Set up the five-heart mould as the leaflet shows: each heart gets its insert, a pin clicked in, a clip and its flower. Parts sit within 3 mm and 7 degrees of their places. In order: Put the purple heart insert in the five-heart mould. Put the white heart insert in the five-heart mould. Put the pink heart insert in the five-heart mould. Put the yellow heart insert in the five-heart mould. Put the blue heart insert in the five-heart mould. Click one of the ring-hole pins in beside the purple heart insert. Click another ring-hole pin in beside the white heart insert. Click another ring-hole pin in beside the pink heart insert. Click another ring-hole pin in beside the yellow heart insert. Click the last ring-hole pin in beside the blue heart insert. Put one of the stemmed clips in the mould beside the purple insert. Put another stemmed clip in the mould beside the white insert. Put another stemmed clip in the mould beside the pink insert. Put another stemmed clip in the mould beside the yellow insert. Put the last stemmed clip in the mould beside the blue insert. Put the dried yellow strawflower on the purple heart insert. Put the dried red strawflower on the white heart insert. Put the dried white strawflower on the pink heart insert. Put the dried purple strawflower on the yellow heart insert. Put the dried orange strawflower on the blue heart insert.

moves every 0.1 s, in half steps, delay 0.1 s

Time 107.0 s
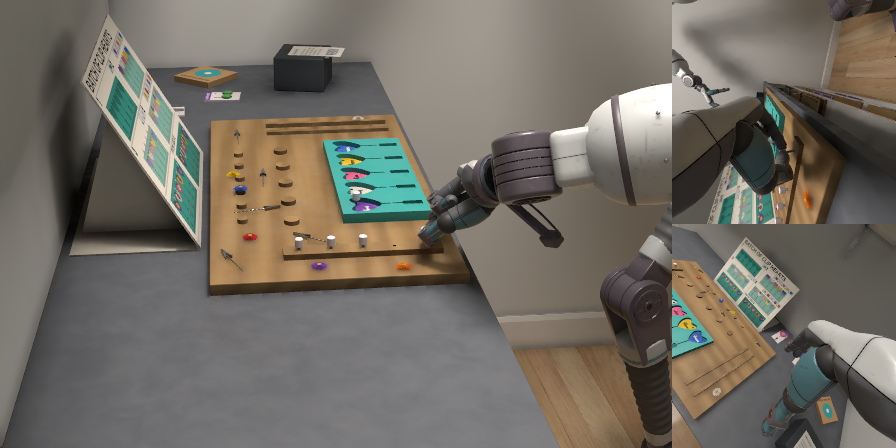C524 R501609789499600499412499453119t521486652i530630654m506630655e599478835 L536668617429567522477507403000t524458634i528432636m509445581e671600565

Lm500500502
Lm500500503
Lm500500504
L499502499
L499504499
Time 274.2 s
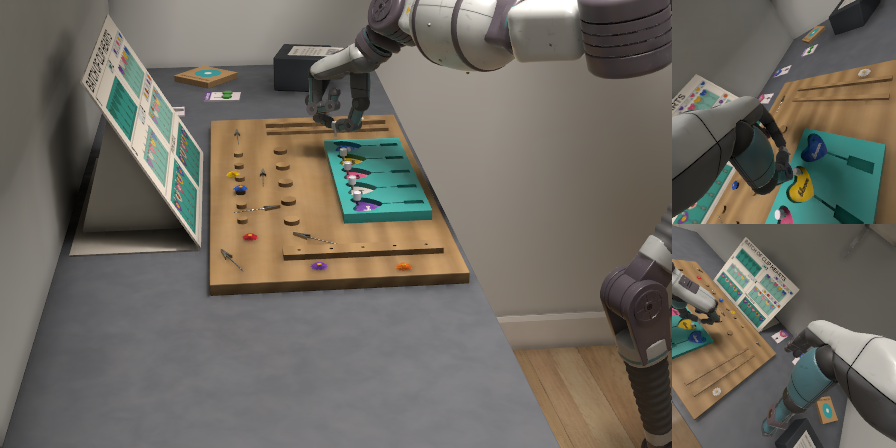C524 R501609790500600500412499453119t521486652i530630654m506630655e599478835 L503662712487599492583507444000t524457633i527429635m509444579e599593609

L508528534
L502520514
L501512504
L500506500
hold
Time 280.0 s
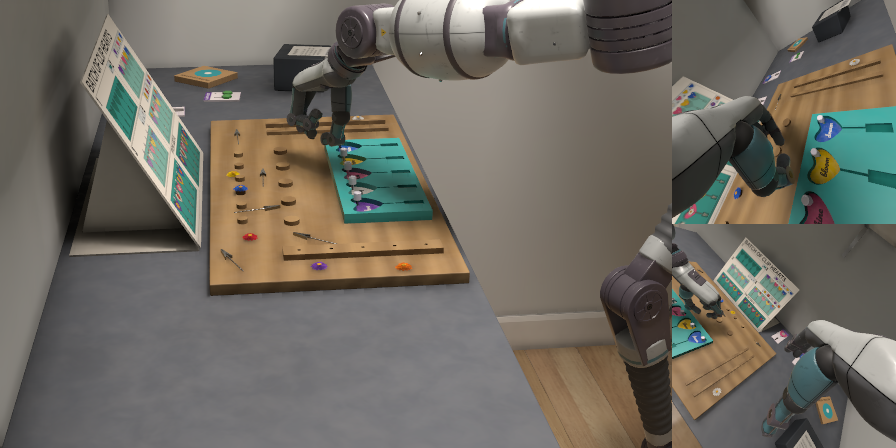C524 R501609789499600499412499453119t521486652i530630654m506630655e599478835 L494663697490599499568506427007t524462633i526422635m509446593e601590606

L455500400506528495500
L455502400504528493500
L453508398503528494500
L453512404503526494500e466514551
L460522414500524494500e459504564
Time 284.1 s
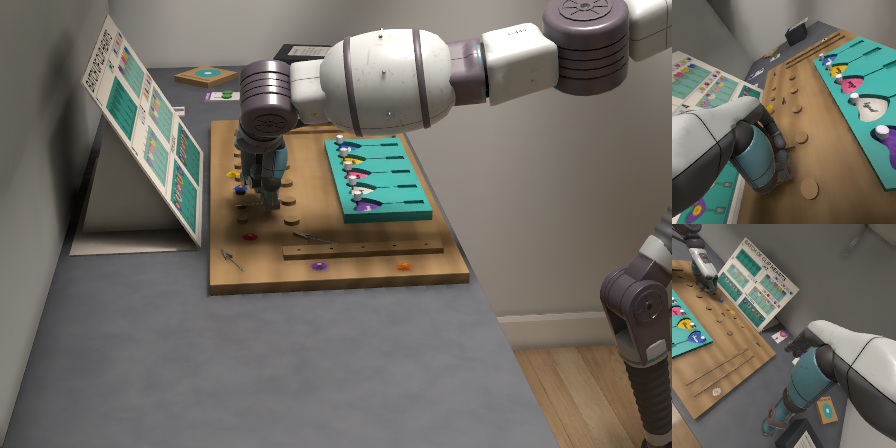C524 R501609790500600499412499453119t521486652i530630654m506630655e599478835 L477673655500600507535507406000t524456634i527430636m509445584e592602624

L585470494500506500500
L606470493501506501500
L620470494503508500500e596498392
L629486494503508500500e599498404
L627504495503508500500e597506419
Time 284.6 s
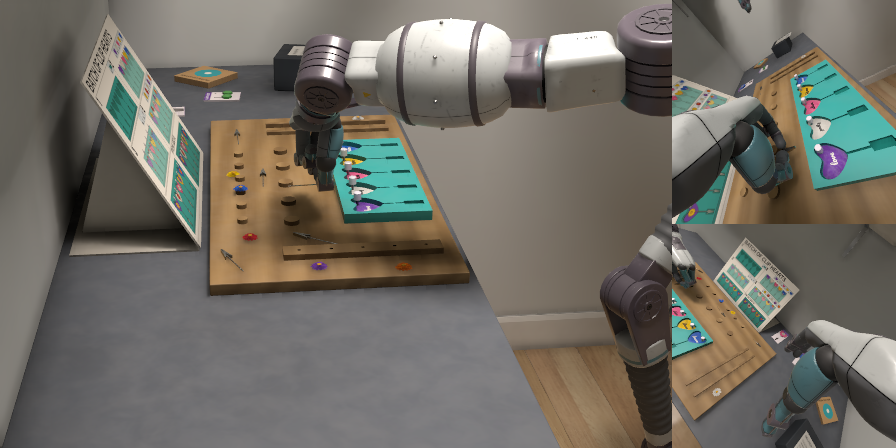C524 R501609789499600499412499453119t521486652i530630654m506630655e600479835 L501664653498600505530506405000t524456634i527430636m509445584e613600596

L616520495503508497500e587514437
L596528494503506497500e572516454
L568526496503504497500e552514470
L542518498503504497500e532508484
L521508499e514504495
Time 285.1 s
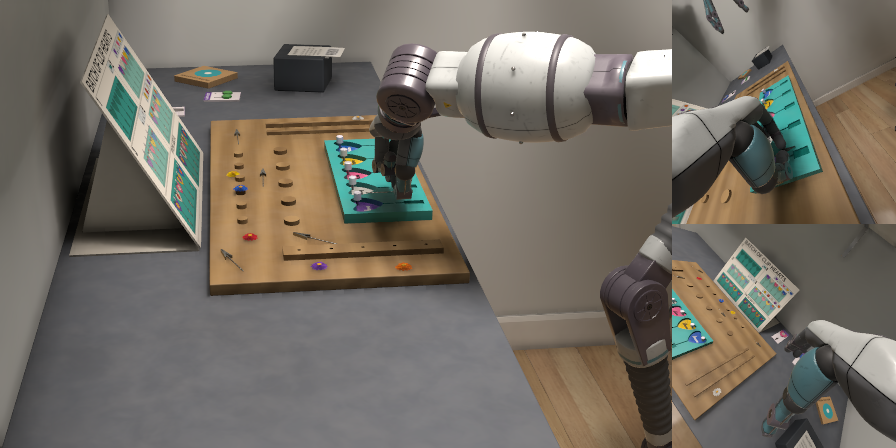C524 R501609789499600499412499453119t521486652i530630654m506630655e600478835 L530669652498600506524507403000t524456634i527430636m509445584e636603579

hold
hold
hold
L500508500500502500500
L500514500
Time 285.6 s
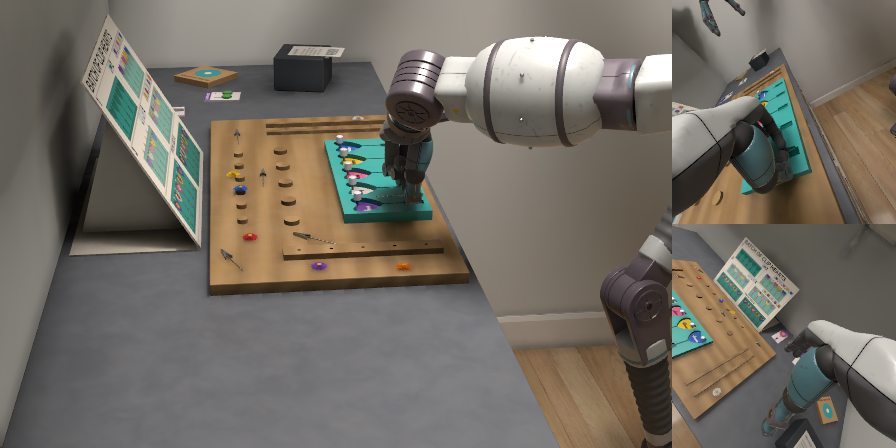C524 R501609789500600499412499453119t521486652i530630654m506630655e599478835 L531670652499600507523507403000t524456634i527430636m509445584e636603579

L499514501
L499508501
L500504500
hold
hold
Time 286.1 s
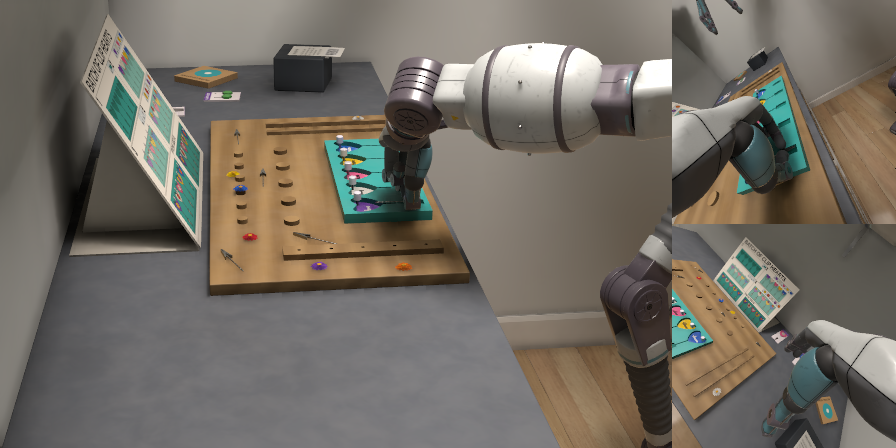C524 R501609789499600499412499453119t521486652i530630654m506630655e599478835 L531672652499600507523507403000t524456633i527430636m509445584e636605580

Lt500499499i500502499
L500500500t501500500i500501500
Lt500501500i500499500
Lt500501500
Lt500502500i500498500
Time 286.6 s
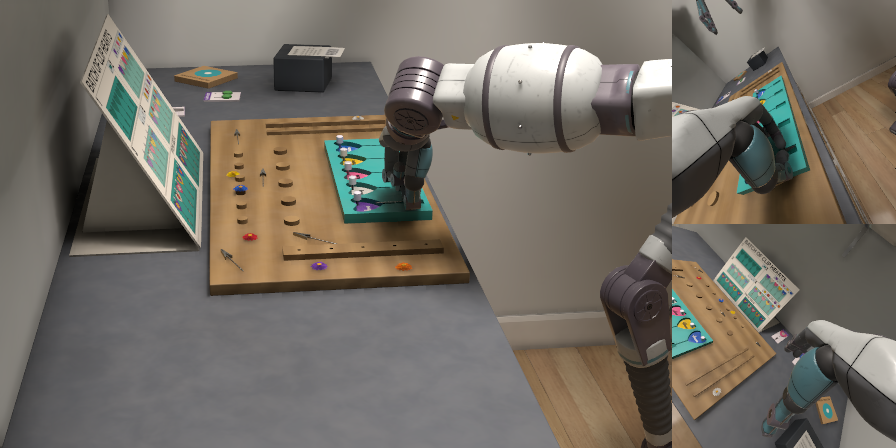C524 R501609789499600499412499453119t521486652i530630654m506630655e599478835 L531672652499600507523507403000t524456633i527430636m509445584e636605580

Li500498500
Lt500506500i499496500
Lt500506500
hold
L499498499t500503501
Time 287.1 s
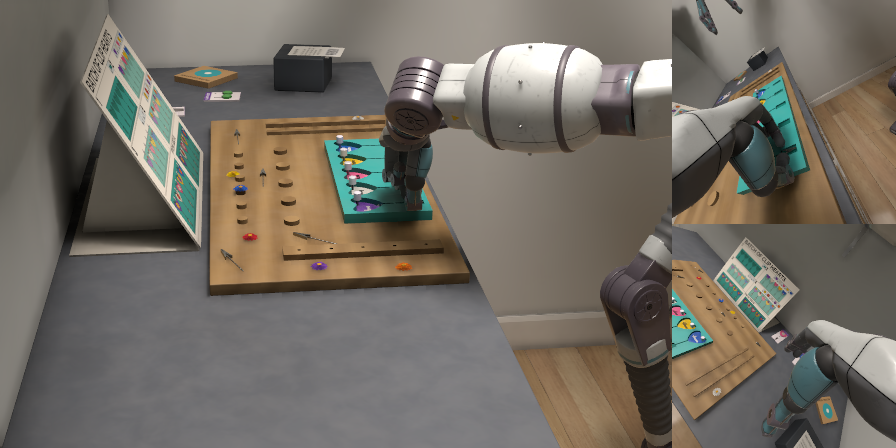C524 R501609789499600499412499453119t521486652i530630654m506630655e599478835 L531672652499600507523507403006t524462633i527425636m509445584e636605580

L499492499t500504501i500497500m500500504
L500486500t500502500m500500506
L494480497500492500500t500499500m500500507
L487476493500478500500t500497500m500500505
L479474484500460500500e518474481
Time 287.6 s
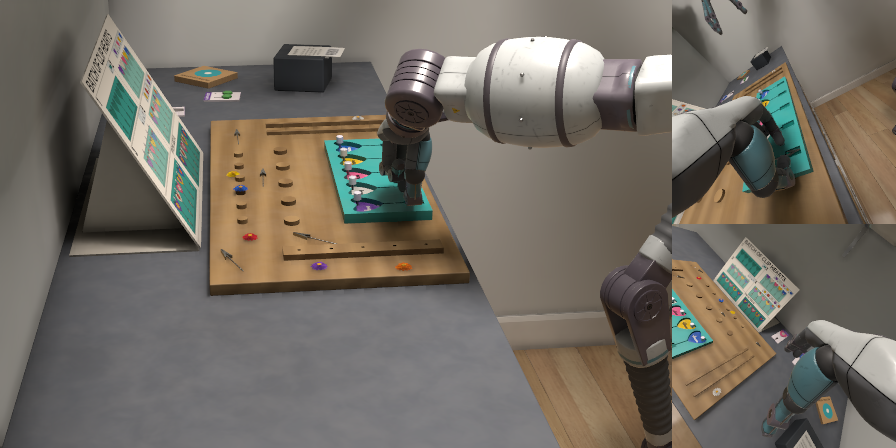C524 R501609789499600499412499453119t521486652i530630654m506630655e599478835 L530669652498600507527507404010t524464634i526422636m509446590e636603579

L471476478500446500500e525468477
L467484474500436500500m500500501e523470478
L464494474500430500500e519470482
L463500472501430501500e514488489
L463500475500432503500e518530499
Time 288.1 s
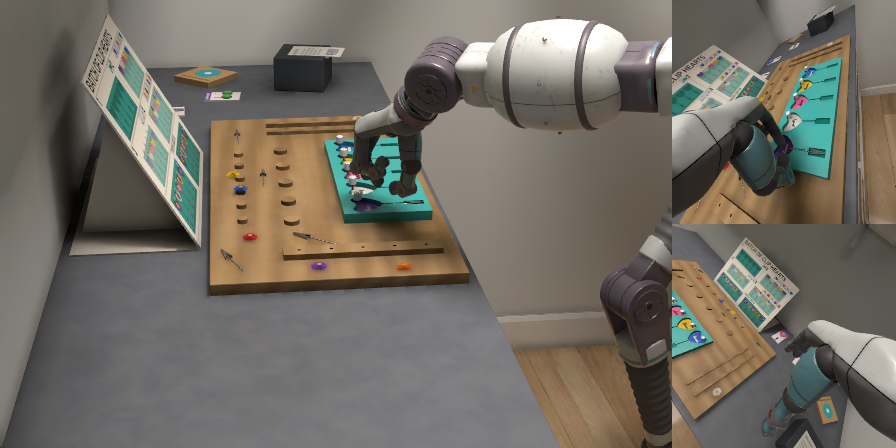C524 R501609789499600499412499453119t521486652i530630654m506630655e599478835 L521664645496600505578506438007t524462634i526422636m509446593e642595574

L463502475500430503500e515574513
L460500472499426501500e505576523
L457500469499422501500e488554525
L456500470497422503500e472536529
L457502472497422503500e459532536
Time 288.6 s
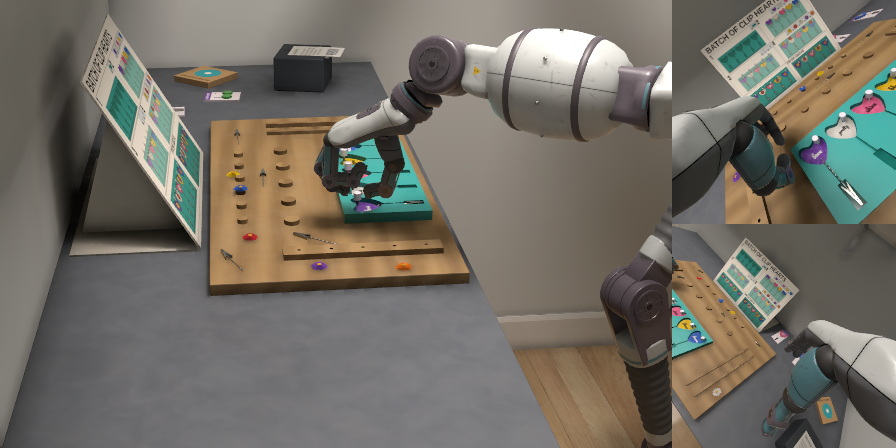C524 R501609789499600499412499453119t521486652i530630654m506630655e599478835 L510665637494600503600506503007t524462634i526422636m509446593e640610579

L454500472497420503500e448528544
L456504470496420501500e439526552
L456508470496422501500e430524560
L458514473496428501500e432520562
L465522478497438500500e436518560
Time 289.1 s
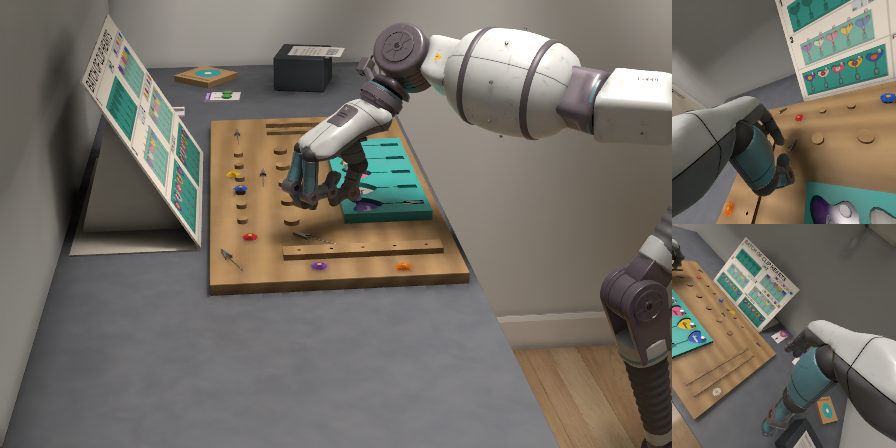C524 R501609789499600500412499453119t521486652i530630654m506630655e599478835 L499665629493600499577506563007t524462634i526422636m509446593e628616590

L474520484497452500500e450512552
L485516490496468498500e465508539
L492508494496482498500e480504522
L497506497497492500500e491502508
hold
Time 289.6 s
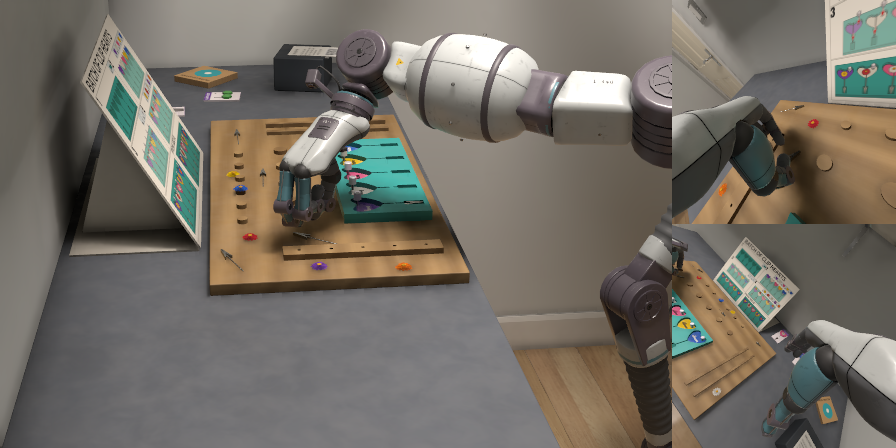C524 R501609789500600499412499453119t521486652i530630654m506630655e599478835 L494669626494600496553506585007t524462634i526422636m509446593e617619601

hold
hold
L501510501
L501520501
L503526500
L501526499
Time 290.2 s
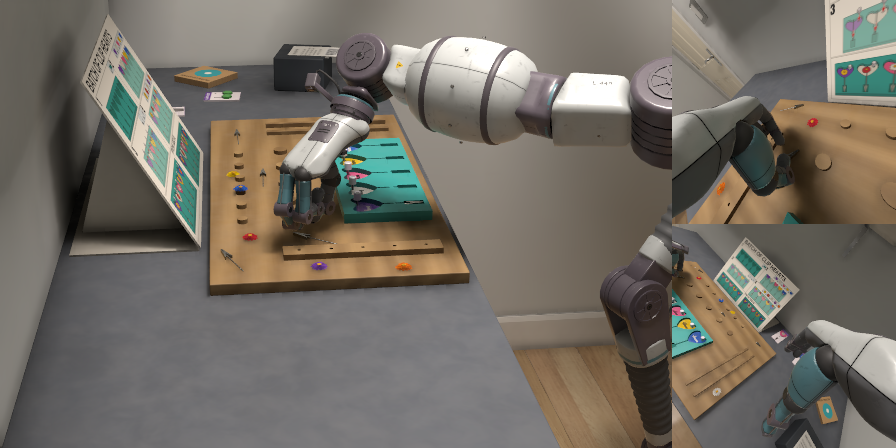C524 R501609789499600499412499453119t521486652i530630654m506630655e599478835 L494672626494600495552507585007t524462634i526422636m509446593e617621602

L500522500
L500514500
L500506500
hold
Lt500499500i500502500
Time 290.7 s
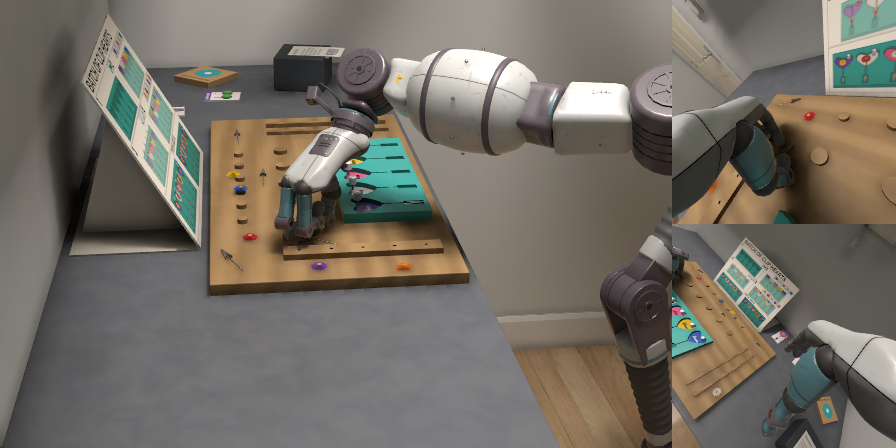C524 R501609790499600499412499453119t521486652i530630654m506630655e599478835 L494676626494600495552507585007t524462633i526422636m509446593e617622602

Lt500496500i500506500
hold
Lt500496500i501506500
Lt500497500i501506500
Lt500497500i501506500
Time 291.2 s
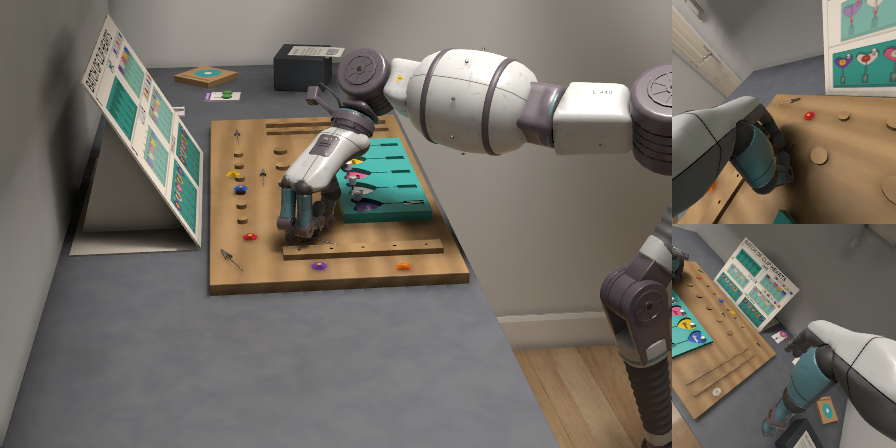C524 R501609789499600499412499453119t521486652i530630654m506630655e599478835 L494676626494600495552507585000t524458633i527430636m509446593e617622602

Lt500496500i501505500
Lt500500499i500501499
Lt500498498i500503497m500500497
Lm500501496
Lt501496499i501504498m500501496
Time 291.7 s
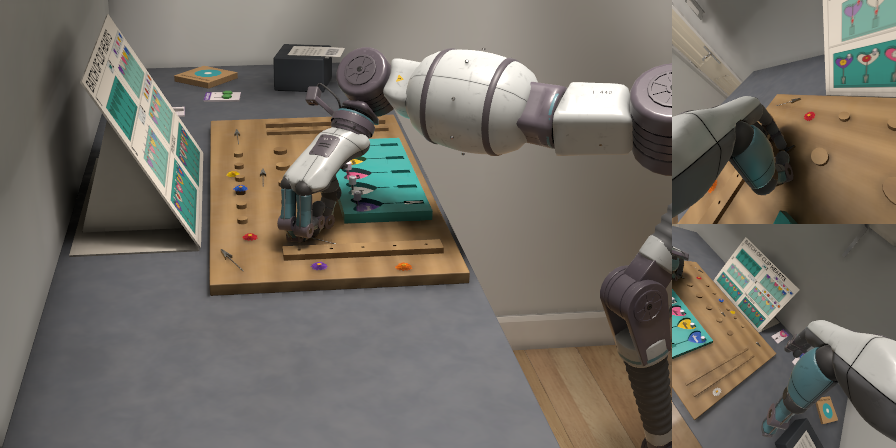C524 R501609789499600499412499453119t521486652i530630654m506630655e599478835 L494676626494600495552507585000t524458633i527432635m509446590e617622602

Lm500500496
Lm500500496
hold
Lm500499497
hold
L500494500
